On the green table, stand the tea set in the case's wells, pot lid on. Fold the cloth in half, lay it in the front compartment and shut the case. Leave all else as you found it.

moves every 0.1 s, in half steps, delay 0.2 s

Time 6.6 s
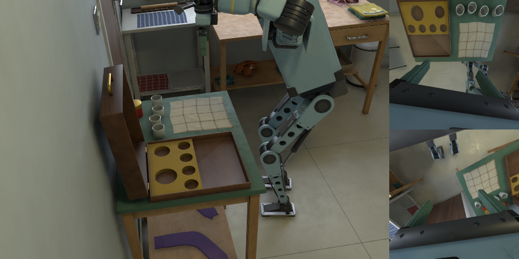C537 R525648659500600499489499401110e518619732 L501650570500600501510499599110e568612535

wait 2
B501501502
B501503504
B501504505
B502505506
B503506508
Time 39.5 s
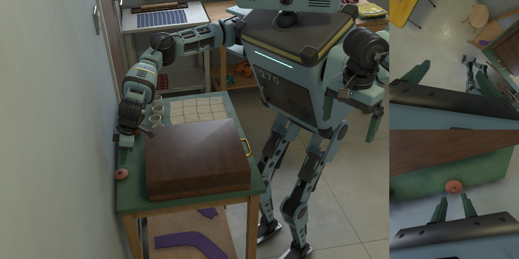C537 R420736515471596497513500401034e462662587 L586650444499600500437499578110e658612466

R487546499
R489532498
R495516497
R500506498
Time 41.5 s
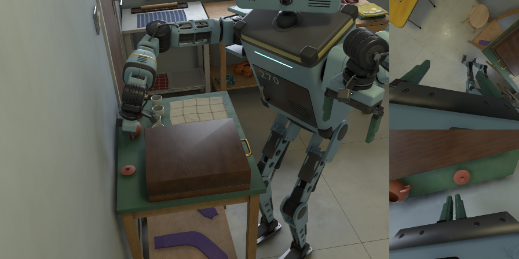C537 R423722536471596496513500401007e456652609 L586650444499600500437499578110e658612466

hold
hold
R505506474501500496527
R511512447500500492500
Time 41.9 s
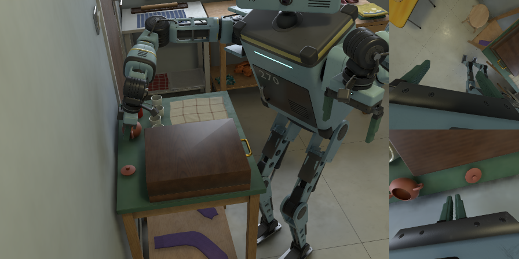C537 R423722537471596496513500401007e455651612 L586650443499600500437499578110e658612466

R515524425502500489500
R512534422501500487500
R506542443501498487500
R500544471500498492500
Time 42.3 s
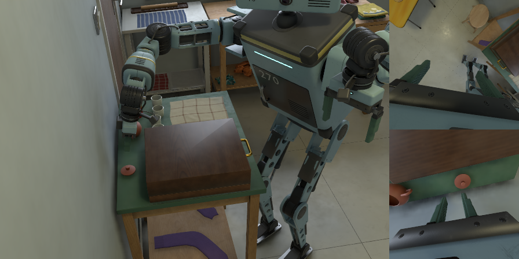C537 R426728521480598498513500401034e458656597 L586650443499600500437499578110e658612466

R496530493499500496500
hold
R500500500500500500500
hold
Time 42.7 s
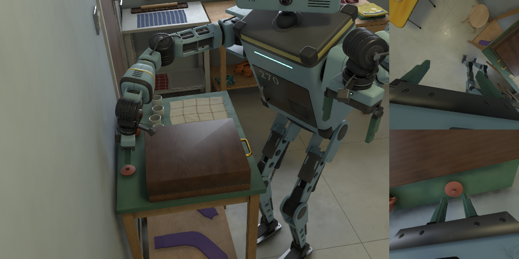C537 R425733520483598497513500401034e460661592 L586650444499600500437499578110e658612466

hold
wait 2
R498500500
hold
R498500500
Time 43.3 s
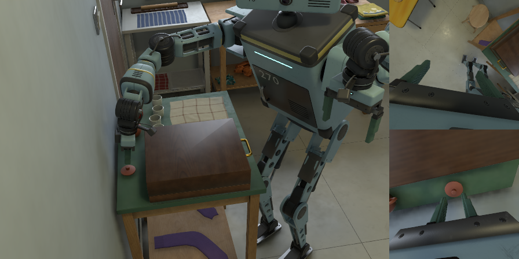C537 R425734519483598498513500401034e460661591 L586650444499600500437499578110e658612466

hold
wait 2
R500518500
R498536500
R496542499
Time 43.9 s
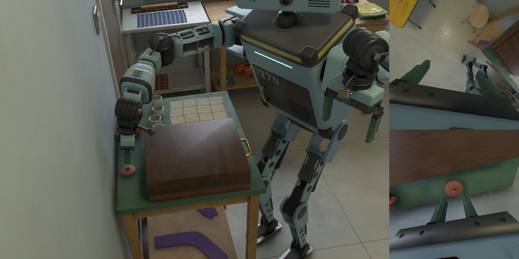C537 R425734519483598498513500401034e460662591 L586650443499600500437499578110e658612466

R493536497
R494530499
R496524501
R498514500
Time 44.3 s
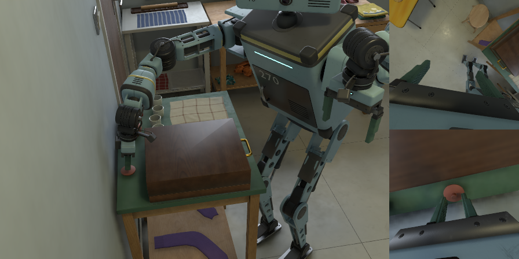C537 R424743519483599498513500401034e461666589 L586650443499600500437499578110e658612466

hold
hold
R500500500500500500473
hold
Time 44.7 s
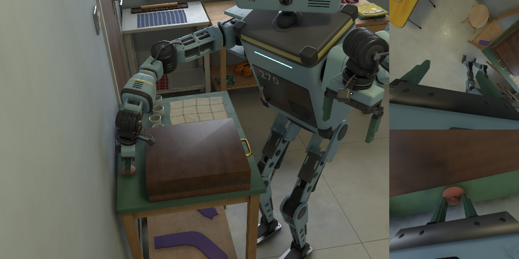C537 R423745519483598498513500401034e461667589 L586650443499600500437499578110e658612466

hold
hold
hold
hold
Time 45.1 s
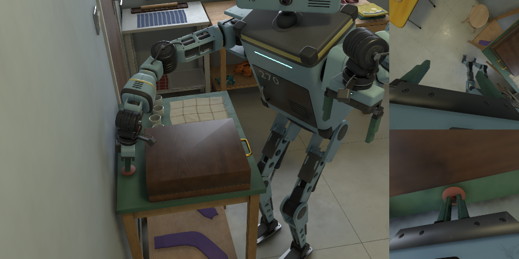C537 R423745519483598498513500401013e461668589 L586650443499600500437499578110e658612466

R500496500
R504478499
R507454503
R511426514
R513410532
R505422560
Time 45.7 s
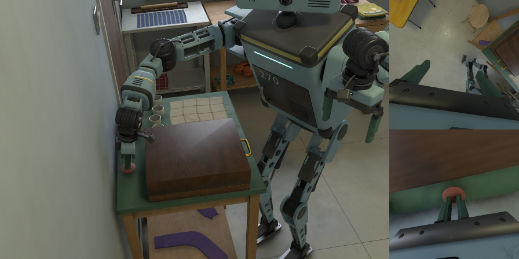C537 R425738520483598498513500401013e460662592 L586650443499600500437499578110e658612466

R496452589e477462595
R488478607e482472606
R485494612
R485500614
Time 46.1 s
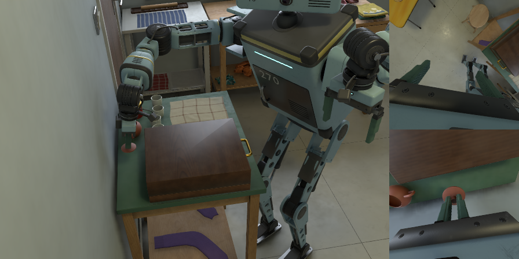C537 R425724535482598497513500401013e455653612 L586650443499600500437499578110e658612466

R485500614
R485500612
R485502610
R489510590
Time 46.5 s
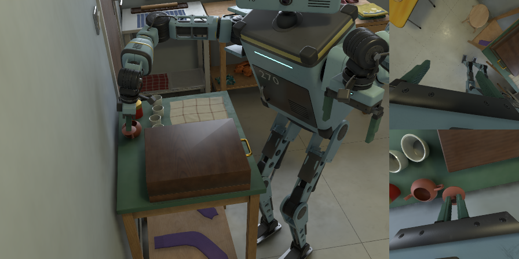C537 R422723559483598497513500401013e456653635 L586650443499600500437499578110e658612466

R490516568
R495514536
hold
hold
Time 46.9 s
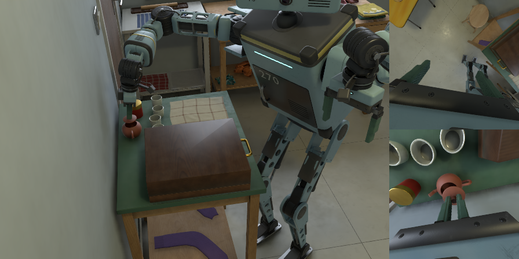C537 R420726577483598498513500401013e459655648 L586650444499600500437499578110e658612466

hold
R498516500
R498534500e499504494
R498540498
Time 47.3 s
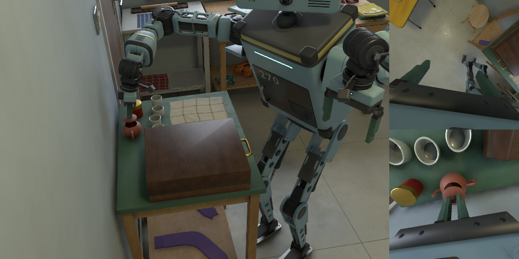C537 R420726577483598498513500401013e459655648 L586650443499600500437499578110e658612466

R498532498
R500520502
hold
hold
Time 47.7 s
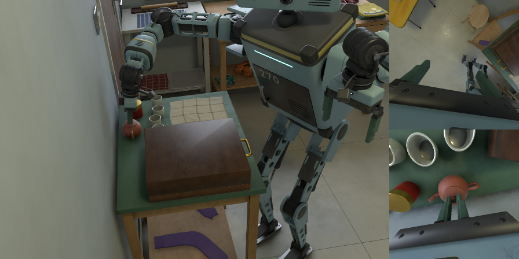C537 R420734577483598498513500401013e459657646 L586650443499600500437499578110e658611466

hold
R500502500500500500513
hold
hold
hold
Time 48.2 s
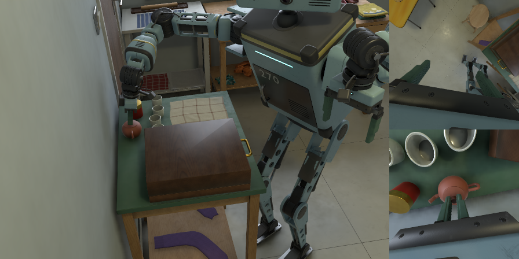C537 R420734577483598498513500401026e459657646 L586650443499600500437499578110e658612466

R502482500500502500500
R502452500498506498500
R515430495498516498500
R536430486496528499500
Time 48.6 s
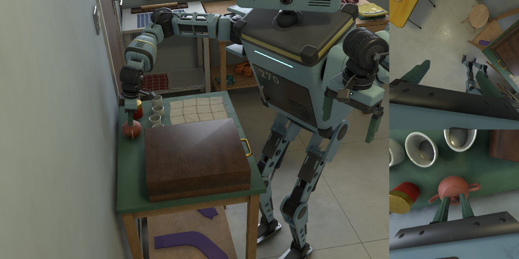C537 R420731577483598498512500401026e459655647 L586650443499600500437499578110e658612466

R558444475494534499500
R577466469496536499500e499482494
R593484464496536499500e495486485
R600496462496536499500e493490475
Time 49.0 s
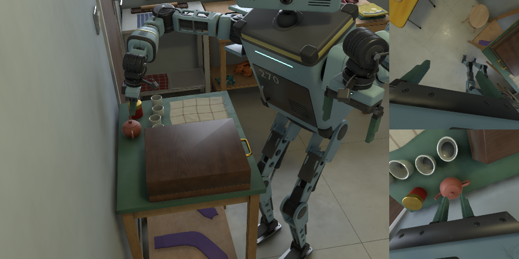C537 R429718574483598497491496400026e460651648 L586650444499600500437499578110e658612466

R602498462494534499500e491496469
R601498458494534499500e490488455
R604504461496536499500
R603500457494536499500
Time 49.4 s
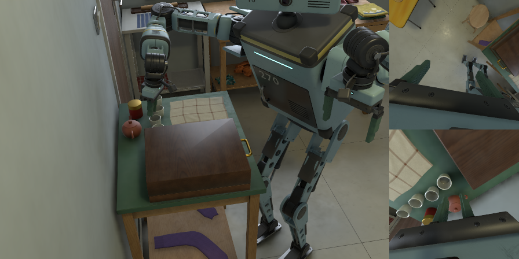C537 R451716565482598497466492406026e458649641 L586650444499600500437499578110e658612466

R604504459493534497500
R602498460494534499500
R602498460494534499493e499492408
R602500460494534499500e504492403
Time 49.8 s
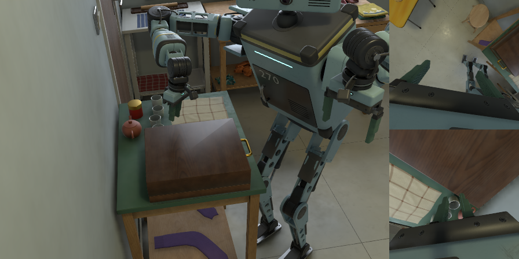C537 R476717554482598498441488420026e455649625 L586650444499600500437499578110e658612466

R604500459494536499500e510496396
R604500459493536497500e520502391
R604502459493534497500e528502390
R602500460494534499500
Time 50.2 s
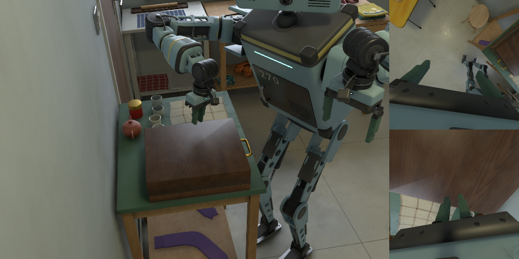C537 R499717545483598498422485439019e457648603 L586650443499600500437500578110e658612466

R602500460494534499500
R601500458494536499500
R596502461494536499500
R589508465494536499500
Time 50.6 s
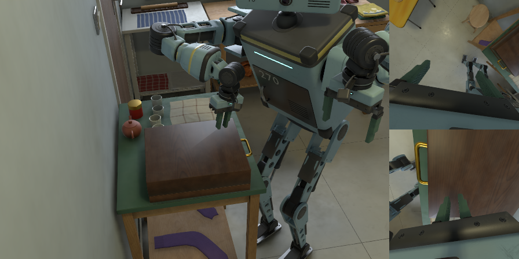C537 R521717536482598498409483461019e467649578 L586650443499600500437500578110e658612466

R574518472493532497500
R555528478494526499500
R532528487496516499500e527512472
R513514495
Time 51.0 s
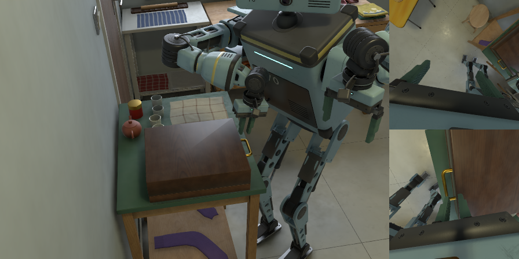C537 R537720529482598498403482484019e478653563 L586650443499600500437499578110e658612466

R502502498
R500500500500500500500
hold
hold
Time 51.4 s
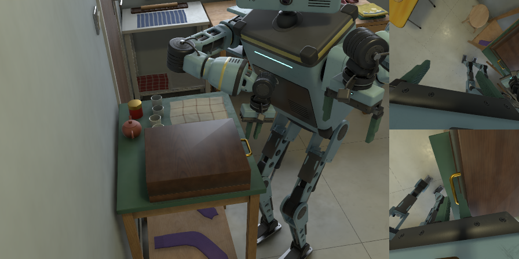C537 R539722529483598498402483487019e479653562 L586650444499600500437499578110e658612466

R496522499
R492546500
R490556500
R491552498
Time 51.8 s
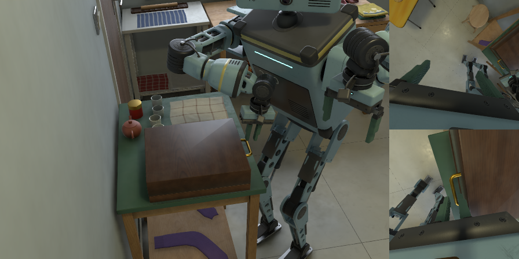C537 R538728529483598498402483487019e479656562 L586650443499600500437499578110e658612466

R493542497
R496532499
R496518501
hold
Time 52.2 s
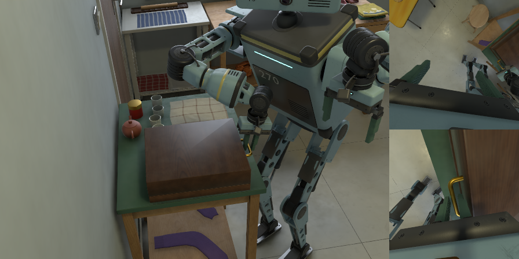C537 R536736528483598498402483487019e479661562 L586650443499600500437499578110e658612466

hold
R500498500500500500481
hold
R500500500
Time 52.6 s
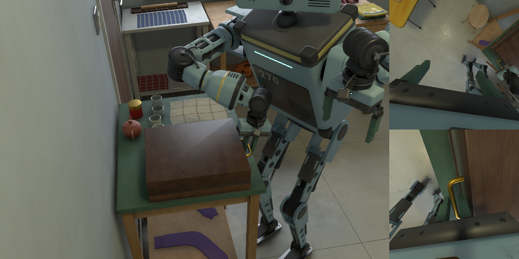C537 R536737528483598498402483487010e479662562 L586650443499600500437499578110e658612466

hold
R500496500
R498478500499500504500
R494454499498500511500
R485426497497500517500
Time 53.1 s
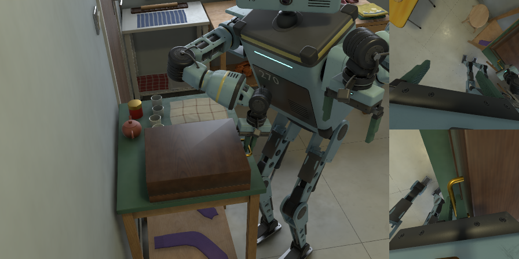C537 R536735528482598498403482487010e479661562 L586650443499600500437499578110e658612466

R477406497496500521500
R468396495497500525500
R461394492497500525500e511418506
R453394492495500526500e512396518
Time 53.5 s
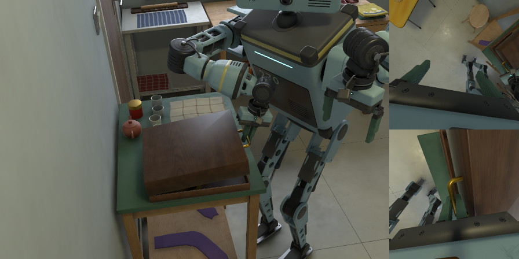C537 R532717528468595496406468487010e481647561 L586650444499600500437499578110e658612466

R447398491495500526500e516392527
R438400489496500528500e516392537
R434404488495500526500e518400545
R428408487495500526500e508420549
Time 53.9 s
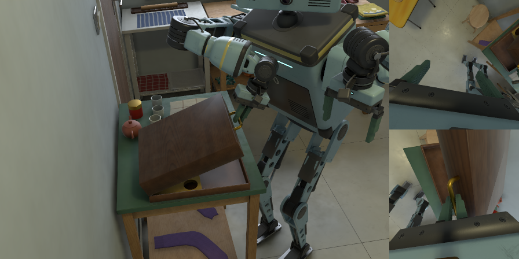C537 R523697527453588494412453488010e483625567 L586651444499600500437499578110e658612466

R423412486497498525500e500444547
R417418485497498525500
R413420484495498526500
R408428483496498528500
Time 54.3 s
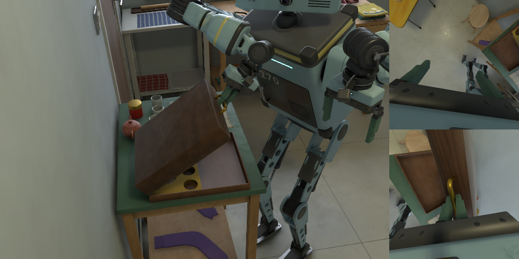C537 R505675524436577492424436490010e484612577 L586650444499600500437499578110e658612466

R406432481496498528500
R402440480497498525500
R400446481497498525500
R396452481497498525500e491490535
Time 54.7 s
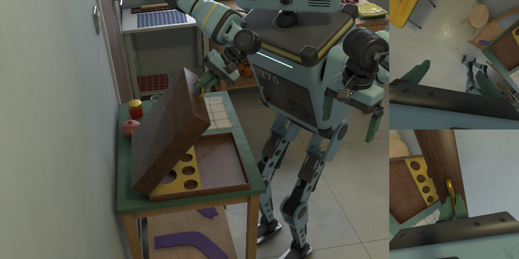C537 R486661522423563490437423493010e482607586 L586650444499600500437499578110e658612466

R393456480498498527500e490492531
R393464478498496527500e483504524
R391470478498496527500e476516520
R391480480497496525500
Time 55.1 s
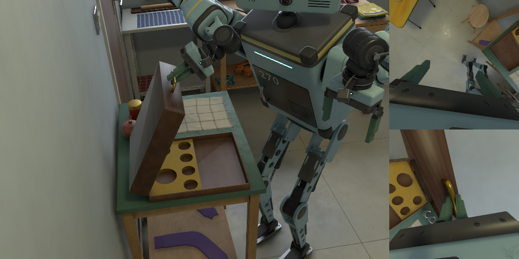C537 R466652519414550490451413495010e479606592 L586650444499600500437499578110e658612466

R391486480497496525500
R398492481499498523500
R408498483500498520500
R427502485499496516500
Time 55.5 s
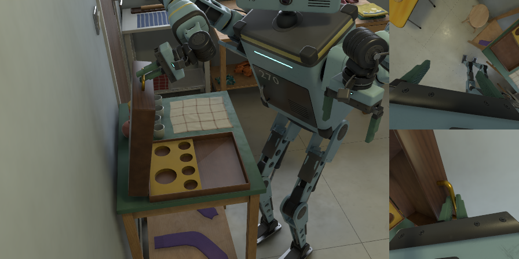C537 R442647516406533488467406497010e474611595 L586650444499600500437499578110e658612466

R446504487501496514500
R463504489500496510500
R474504491502498508500
R480504492501498506500
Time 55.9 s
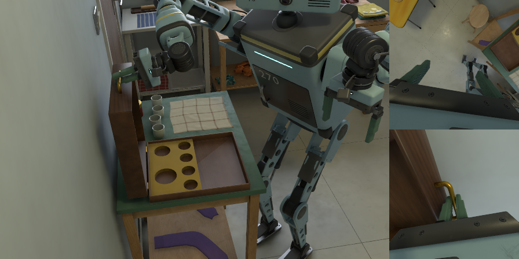C537 R427647514403521488479402498010e472615594 L586650444499600500437499578110e658612466

R486504493
R489504494
R491502494500498502500
R497502495
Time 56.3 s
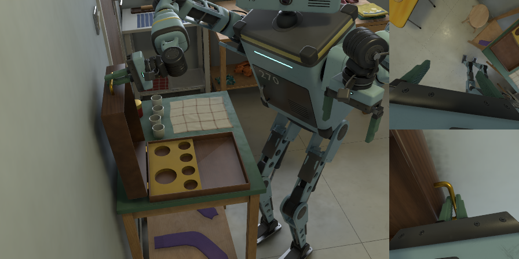C537 R422648513402519488482402498010e471616594 L586650444499600500437499578110e658612466

R501502496502498502500
R503500497
hold
R503500497502498502510
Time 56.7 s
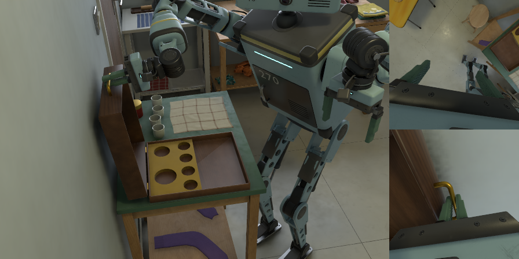C537 R421648513402517487483402499010e471616594 L586650444499600500437499578110e658612466

hold
R504502499502500500500
hold
R504500499
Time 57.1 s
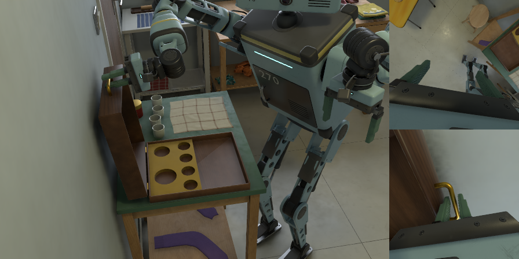C537 R422648513402517487483401498020e471616594 L586650443499600500437499578110e658612466

R519496502
R540492506e512482499
R563488509502500498500e517474503
R575490517503500493500e515474505
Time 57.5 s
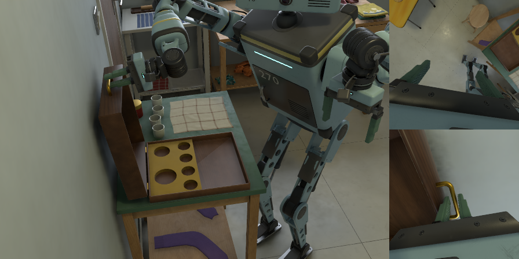C537 R428647514402517487483402497020e472615594 L586650443499600500437499578110e658612466

R573506534504496483500e505478525
R558528553508494472500
R532550571511494467500
R510564584512494469500
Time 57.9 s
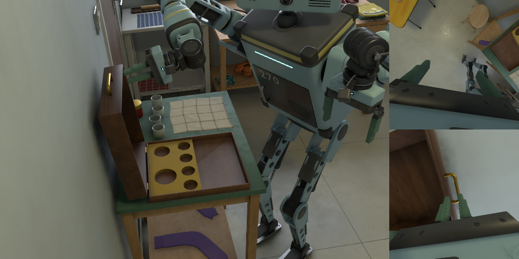C537 R441649520406529485472404494020e473610599 L586651443499600500437499578110e658612466

R498572588510494469500e458538593
R496572589510494469500e457554595
R498570588512494469500
R501568590510494469500
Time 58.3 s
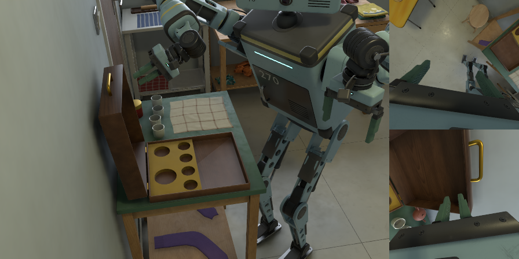C537 R443665541417554484449416484020e465617619 L586650443499600500437499578110e658612466

R500570588510494469500
R496570587510494469500e492566598
R490570586510494469500e500570598
R483570585512494469540e510564596
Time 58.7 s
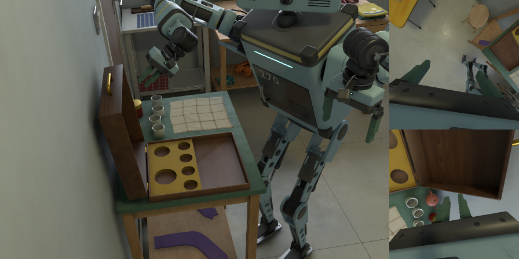C537 R443678557430570484434429476020e462629641 L586650443499600500437499578110e658612466

R478566580510494471540
R472568580510494469540
R465566577510494469538
R459566576510494469500
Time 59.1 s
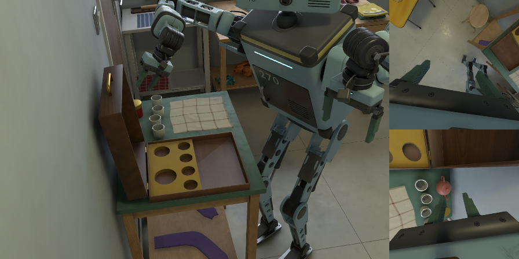C537 R437695578451586487420450467062e466643660 L586650443499600500437499578110e658612466

R459566574510494471500
R459564574510494471500
R459564574510492471500
R458562572510492469500
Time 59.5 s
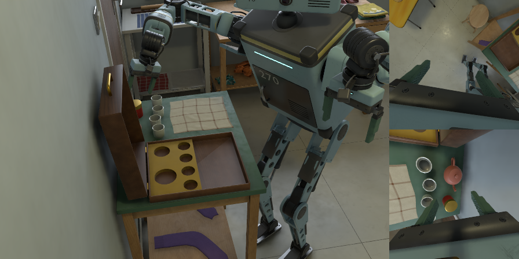C537 R429707592470595492413469461078e471651670 L586650444499600500437499578110e658612466

R464562569512492469500e495504495
R470560560512494469500
R475556546507496476500
R482552532505496487500
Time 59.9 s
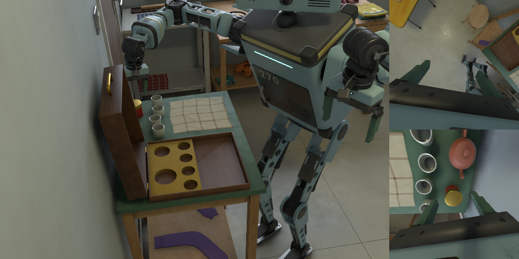C537 R422721607493600498411493455078e471653670 L586650444499600500437499578110e658612466

R491530516503498495500
hold
R500498500500500500500
hold
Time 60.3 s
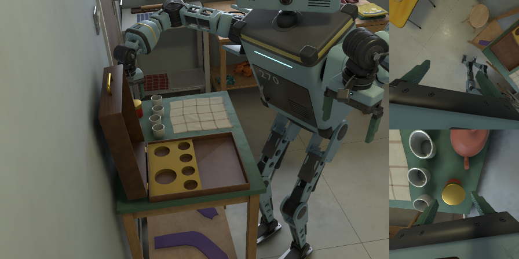C537 R419728612500600500411500454078e469654668 L586650444499600500437499578110e658612466

hold
R500526498
R502552498
R502556500
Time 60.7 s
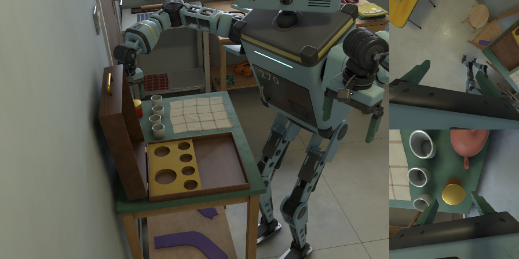C537 R419730612500600500411500454078e469654667 L586650444499600500437499578110e658612466

R500542500
R500524500
hold
hold
